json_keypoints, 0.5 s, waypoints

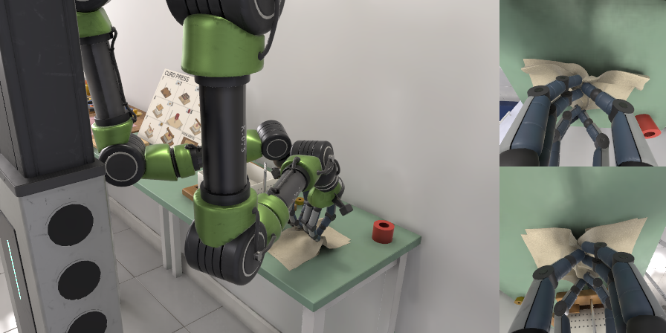R 466 -77 49, -1 14 -99, -100 6 2, 0, tips 0 -5 146, 12 7 146, -12 4 148. L 472 -9 49, -3 -14 -99, 100 -7 -2, 0, tips 0 7 146, 12 -9 146, -12 -5 147. Base. Camera -292 -703 631, 60 70 -39, 76 -65 1
{"right": {"points": [468.1, -93.6, 168.0, 476.4, -77.4, 48.9, 456.4, -76.2, 49.4], "thumb": [0.0, -5.3, 145.7], "index": [11.5, 6.6, 146.4], "middle": [-11.5, 4.5, 147.8]}, "left": {"points": [475.9, 8.1, 168.1, 482.0, -9.7, 49.2, 462.0, -8.3, 49.7], "thumb": [0.0, 6.6, 145.6], "index": [11.5, -9.4, 145.6], "middle": [-11.5, -5.2, 147.1]}, "base": [0.0, 0.0, 0.000]}

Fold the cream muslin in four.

{"right": {"points": [472.9, -94.4, 240.5, 481.2, -78.2, 121.5, 461.2, -76.9, 122.0], "thumb": [0.0, 8.9, 138.8], "index": [11.5, -2.8, 142.3], "middle": [-11.5, -8.8, 141.8]}, "left": {"points": [480.6, 7.2, 240.4, 486.7, -10.6, 121.4, 466.7, -9.2, 121.9], "thumb": [0.0, -7.4, 138.5], "index": [11.5, -1.2, 142.3], "middle": [-11.5, 7.5, 141.3]}, "base": [0.0, 0.1, 0.000]}
